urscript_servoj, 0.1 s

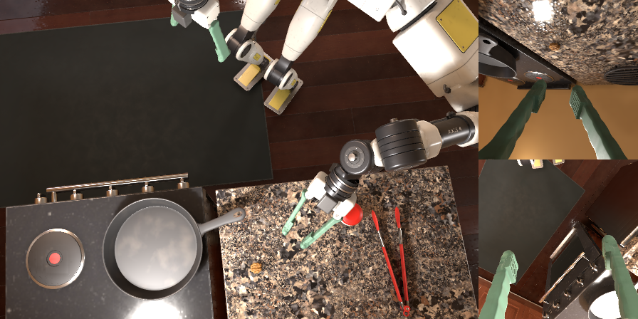R joints 169 -2 -98 94 -76 47 -171, 432 41 1197, 0 0 -100, 0 100 0, 124. L joints 68 75 -18 123 -68 -31 120, 631 490 1066, 79 2 -62, -4 100 -3, 36. Torso joints 403. Camera 720 393 2043, -14 -12 -98, -63 78 -1
servoj([2.9492, -0.0436, -1.7024, 1.6398, -1.3188, 0.8201, -2.9770]) # right
rq_move(0) # right
servoj([1.1781, 1.3061, -0.3204, 2.1417, -1.1952, -0.5467, 2.0936]) # left
rq_move(180) # left
set_torso([0.403])

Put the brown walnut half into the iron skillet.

servoj([2.9470, -0.0424, -1.7022, 1.6412, -1.3175, 0.8186, -2.9760]) # right
servoj([1.3912, 1.2050, -0.4498, 2.0582, -1.3987, -0.5451, 2.1732]) # left
set_torso([0.404])
